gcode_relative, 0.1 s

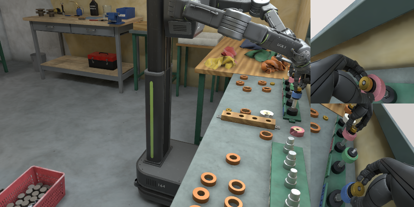R 610 -155 140, -1 -2 -100, 55 83 -2, 31, tips 12 18 104, 20 61 106, 6 61 106, -8 34 55, -18 33 49. L 607 45 137, 0 -1 -100, -79 -61 1, 31, tips 13 -17 105, 20 -61 106, 5 -61 105, -8 -34 56, -18 -33 50. Base. Camera 442 -1352 563, -35 83 -43, 92 39 0

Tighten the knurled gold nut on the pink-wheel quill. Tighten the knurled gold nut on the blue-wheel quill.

T1 G91 G1 X0.0 Y0.0 Z0.0 A0.2 B0.0 C6.9 S30.5
T2 G91 G1 X-0.2 Y1.6 Z-0.5 A0.4 B0.1 C9.3 S31.7
